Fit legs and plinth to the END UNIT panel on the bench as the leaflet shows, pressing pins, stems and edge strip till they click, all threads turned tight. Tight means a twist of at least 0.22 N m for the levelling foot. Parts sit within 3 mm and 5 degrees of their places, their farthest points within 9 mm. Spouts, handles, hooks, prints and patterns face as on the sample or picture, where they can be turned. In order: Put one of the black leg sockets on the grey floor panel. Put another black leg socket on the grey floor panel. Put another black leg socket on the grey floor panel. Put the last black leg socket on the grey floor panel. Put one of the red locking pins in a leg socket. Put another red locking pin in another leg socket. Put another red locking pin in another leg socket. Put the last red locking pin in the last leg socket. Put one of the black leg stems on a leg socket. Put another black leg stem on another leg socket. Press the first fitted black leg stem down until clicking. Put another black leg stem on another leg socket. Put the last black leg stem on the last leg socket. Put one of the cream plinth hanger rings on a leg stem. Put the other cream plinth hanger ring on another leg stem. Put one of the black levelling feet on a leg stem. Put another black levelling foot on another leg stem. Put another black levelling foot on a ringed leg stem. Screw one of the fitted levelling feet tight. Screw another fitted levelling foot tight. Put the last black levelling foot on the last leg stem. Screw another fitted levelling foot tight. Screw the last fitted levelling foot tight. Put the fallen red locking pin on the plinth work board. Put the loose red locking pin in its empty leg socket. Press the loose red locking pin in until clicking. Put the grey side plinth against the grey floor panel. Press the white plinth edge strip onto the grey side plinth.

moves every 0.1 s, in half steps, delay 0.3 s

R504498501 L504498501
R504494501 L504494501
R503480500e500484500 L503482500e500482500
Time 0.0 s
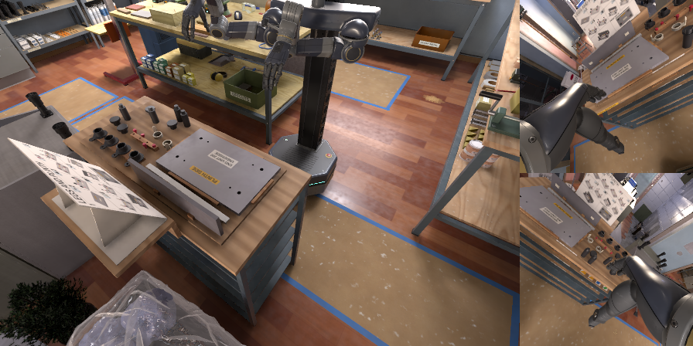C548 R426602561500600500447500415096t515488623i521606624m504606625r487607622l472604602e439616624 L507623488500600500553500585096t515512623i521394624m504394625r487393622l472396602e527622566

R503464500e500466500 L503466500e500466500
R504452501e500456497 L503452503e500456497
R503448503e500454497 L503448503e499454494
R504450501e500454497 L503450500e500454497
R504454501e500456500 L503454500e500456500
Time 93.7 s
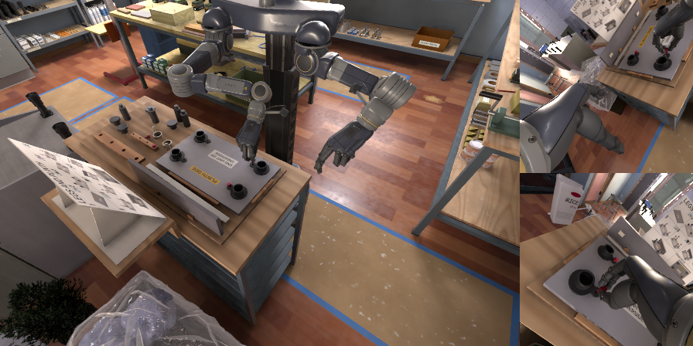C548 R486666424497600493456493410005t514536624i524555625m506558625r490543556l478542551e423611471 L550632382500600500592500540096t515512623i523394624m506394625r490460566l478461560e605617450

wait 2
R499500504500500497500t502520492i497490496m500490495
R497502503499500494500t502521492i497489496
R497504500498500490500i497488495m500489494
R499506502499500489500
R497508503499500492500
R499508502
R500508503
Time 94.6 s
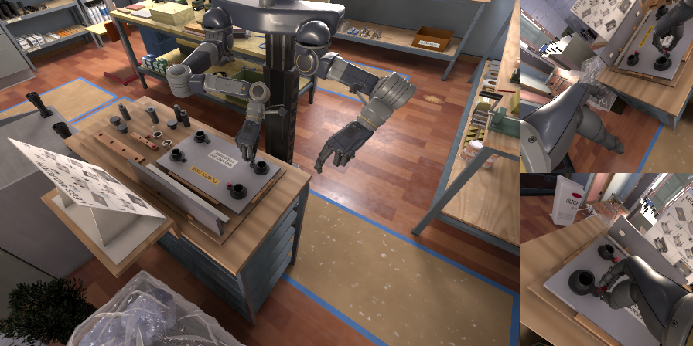C548 R486666424501600493456494410005t514536624i523555625m506557625r490543556l478542551e421612472 L550632382500600500592500540096t515512623i523394624m506394625r490460566l478461560e605617450

R501508506
hold
hold
R500500503t502519493i499491497m499490496
Rt501515495i499493498m500492497
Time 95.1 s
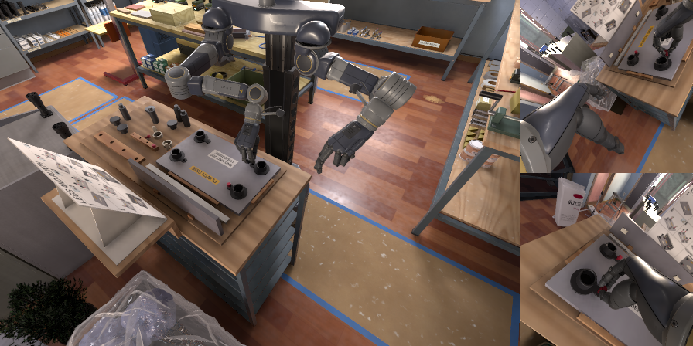C548 R486669424505600492456495410005t514536624i523555625m506558624r490543556l478542551e419614473 L550632382500600500592500540096t515512623i523394624m506394625r490460566l478461560e605617450

hold
Ri498492497
R499502502t501516495m499491496e501494498
R499506504t501517494
R499510504t502518493i497492496m499490495
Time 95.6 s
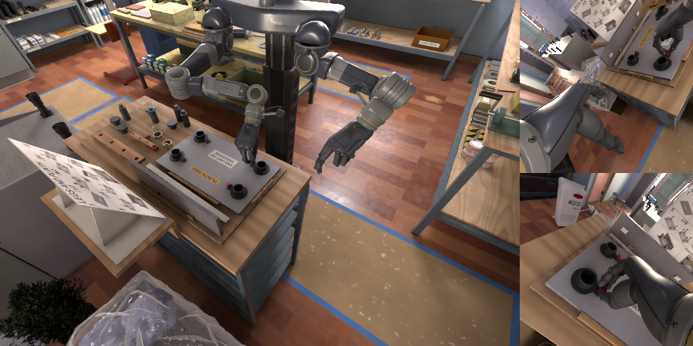C548 R486669424505600492456495410005t514536624i524555626m506558625r490543556l478542551e419614473 L550632382500600500592500540096t515512623i523394624m506394625r490460566l478461560e605617450

R497514503t503520492i497491496m500489495
R497516503t503522491i497490496m500488494
R498520506
R499516504
hold
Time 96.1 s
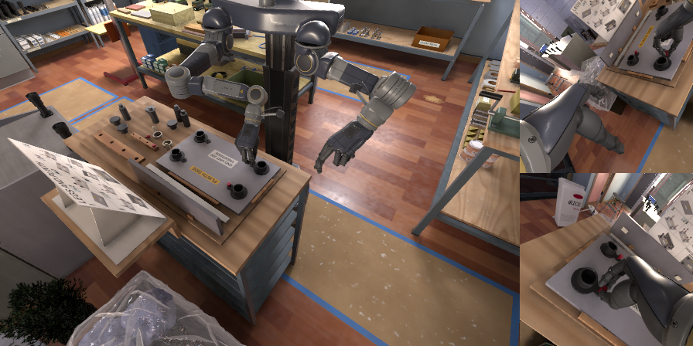C548 R486670424505600492456495410005t514536624i524554625m506558624r490543556l478542551e419614473 L550632382500600500592500540096t515512623i523394624m506394625r490460566l478461560e605617450

hold
R499506504
R500502503t503516494i498492497m499491496
R500500503t501506499i499497499m500497499
R500496503t500499500i500501500m500501500
